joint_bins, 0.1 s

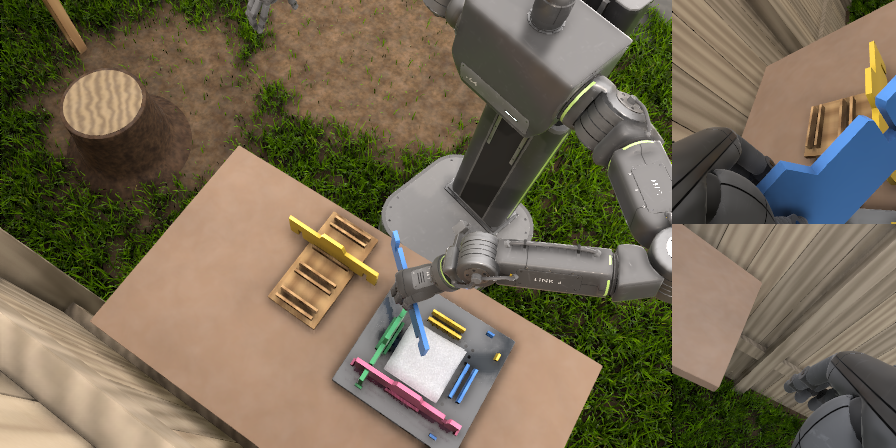R joints -61 69 89 126 87 -81 16, 353 -445 289, 0 0 -100, 100 0 0, 81, tips 13 -10 103, 18 89 104, 3 90 105, -11 90 102, -24 88 86. L joints 117 56 -123 113 84 -43 26, 519 186 200, -1 3 -100, -83 56 3, 5, tips 13 -30 104, 17 -47 105, 3 -47 105, -10 -46 102, -24 -44 92. Torso joints 713. Base. Camera 826 333 1249, -25 -30 -92, -77 63 0

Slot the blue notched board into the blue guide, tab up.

128 128 128 128 128 128 128 255 128 128 128 128 128 128 128 128 128 128 128 128 128 128 128 123 135 134 119 148 122 89 0 128 128 128 128 128 128 128 128 128 128 128 128 128 128 128 128 128 128 128
